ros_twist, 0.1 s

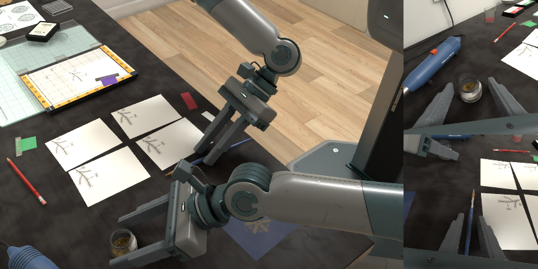R 629 -100 769, 72 -6 -70, -8 -100 0, 30. L 876 -8 773, 65 -50 -58, -61 -80 0, 74. Camera 985 384 1399, -42 -59 -69, -81 58 0

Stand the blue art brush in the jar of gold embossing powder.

right_twist: {linear: {x: 0.000, y: 0.000, z: 0.000}, angular: {x: 0.00, y: 0.00, z: 0.00}}
right_gripper: {position: 0.008}
left_twist: {linear: {x: 0.000, y: 0.000, z: 0.000}, angular: {x: 0.00, y: 0.00, z: 0.00}}
left_gripper: {position: 0.049}
